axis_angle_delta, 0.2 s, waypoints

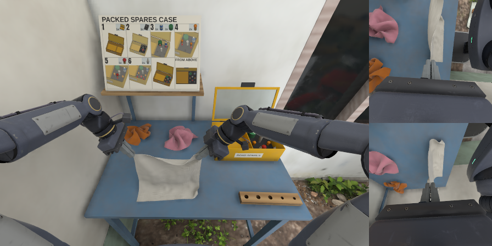R 417 -55 213, 0 58 -81, -100 0 0, 2. L 416 200 227, 0 -39 -92, -100 0 0, 1. Base. Head 0 41. Camera 56 0 697, 75 0 -66, 0 -100 0

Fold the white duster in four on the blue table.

right position: 1.6 0.0 -1.4; rotation: -0.07 -0.64 -0.77 0.2; gripper: 0.0
left position: 1.7 0.0 -1.4; rotation: 0.05 -1.00 -0.04 0.2; gripper: 0.0
base: 0.0 0.0 0.0
